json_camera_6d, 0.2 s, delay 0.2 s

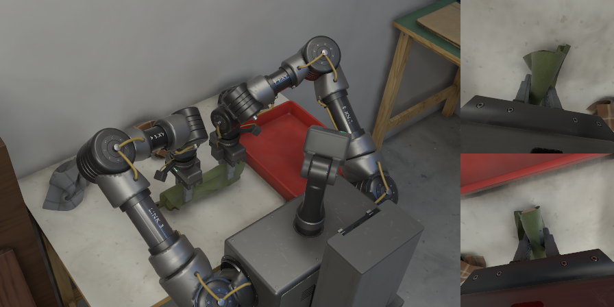R -11 52 1628, -3 73 69, 60 57 -57, 24. L -127 109 1562, -4 72 69, -60 -57 56, 25. Base. Camera 1212, 3 -72 -69
{"right": {"position": [-0.011, 0.052, 1.628], "rotation": [0.801, -0.391, 0.454, 0.598, 0.565, -0.568], "gripper": 0.024}, "left": {"position": [-0.127, 0.109, 1.562], "rotation": [-0.796, 0.397, -0.456, -0.604, -0.567, 0.560], "gripper": 0.025}, "base": [0.000, 0.000, 0.000]}

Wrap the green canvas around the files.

{"right": {"position": [-0.009, 0.045, 1.618], "rotation": [0.801, -0.390, 0.454, 0.598, 0.568, -0.566], "gripper": 0.018}, "left": {"position": [-0.124, 0.103, 1.552], "rotation": [-0.799, 0.394, -0.454, -0.601, -0.566, 0.564], "gripper": 0.019}, "base": [0.000, 0.000, 0.000]}
